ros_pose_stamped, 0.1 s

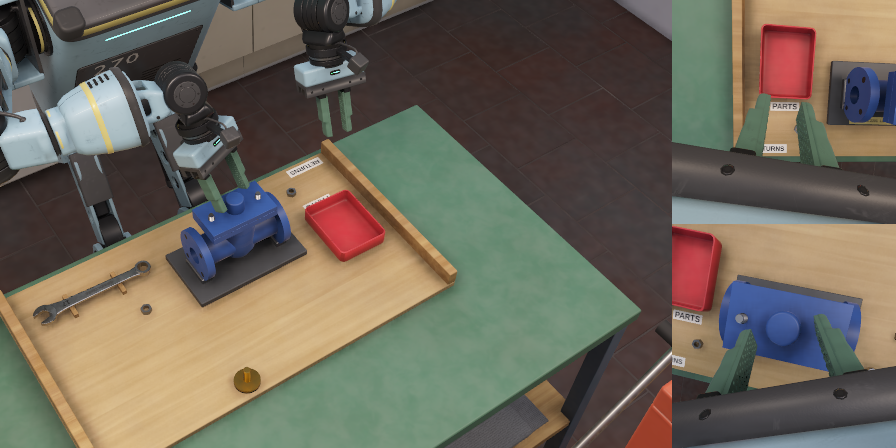R 525 -42 179, 38 17 -91, 41 -91 0, 55. L 515 179 216, 38 -5 -92, -16 -99 -1, 26. Base. Camera 1468 -558 1341, -52 41 -75, 57 82 5
right_pose: {position: {x: 0.5246, y: -0.0424, z: 0.1787}, orientation: {x: -0.954, y: -0.207, z: -0.211, w: 0.044}}
right_gripper: {position: 0.0553}
left_pose: {position: {x: 0.5149, y: 0.1792, z: 0.2162}, orientation: {x: 0.977, y: -0.082, z: 0.195, w: 0.011}}
left_gripper: {position: 0.0263}
base: {forward: 0.0000, left: 0.0000, turn_left: 0.000}

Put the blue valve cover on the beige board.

right_pose: {position: {x: 0.5290, y: -0.0399, z: 0.1667}, orientation: {x: -0.954, y: -0.208, z: -0.211, w: 0.044}}
left_pose: {position: {x: 0.5148, y: 0.1791, z: 0.2161}, orientation: {x: 0.977, y: -0.082, z: 0.195, w: 0.011}}
